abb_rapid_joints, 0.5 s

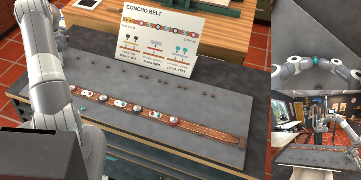R joints -24 64 -8 63 -7 62 -20, 722 237 20, 0 0 -100, 95 31 0, 9, tips 0 -18 158, 30 121 160, 0 14 160, -30 125 157. Torso joints 829. Base. Camera -344 -231 958, 69 5 -73, 7 -100 1
MoveAbsJ [-24.1,64.1,-8.3,63.1,-7.5,62.4,-20.0], vmax, fine, tool0;
g_MoveTo 9.0;
Set_thumb [0.0,-18.4,158.2];
Set_index [30.3,120.8,160.5];
Set_middle [0.0,13.9,160.1];
Set_ring [-30.3,124.7,156.9];
Set_torso [829.4];
Set_base [0.0,0.0,0.0];

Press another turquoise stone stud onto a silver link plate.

MoveAbsJ [-24.1,63.9,-8.3,63.1,-7.6,62.5,-20.1], vmax, fine, tool0;
g_MoveTo 0.0;
Set_thumb [0.0,-16.2,156.3];
Set_index [30.3,118.1,162.5];
Set_middle [0.0,7.9,157.6];
Set_ring [-30.3,117.3,163.3];
